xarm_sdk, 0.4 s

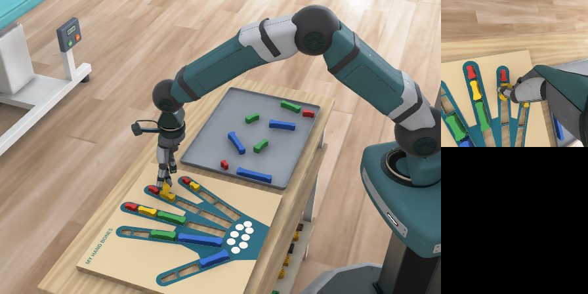R 593 -182 61, 0 60 -80, 0 -80 -60, 0, tips 47 44 120, 21 46 120, 5 41 64. Base. Camera 727 819 1001, -19 -75 -64, -97 25 0
arm.set_servo_cartesian([592.7, -181.6, 60.6, -142.9, 0.2, -0.1])
arm.set_gripper_position(0)
arm.move_thumb(46.5, 44.1, 120.2)
arm.move_index(20.6, 45.8, 119.9)
arm.move_middle(5.4, 40.6, 64.3)
base.move(0.0, 0.0, 0.0)

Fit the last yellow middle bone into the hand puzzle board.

arm.set_servo_cartesian([641.0, -130.0, 57.1, -143.2, -0.2, 32.3])
arm.move_thumb(44.8, 45.2, 120.2)
arm.move_index(20.9, 45.5, 120.0)
arm.move_middle(5.4, 39.9, 64.6)
base.move(0.1, 0.0, 0.0)
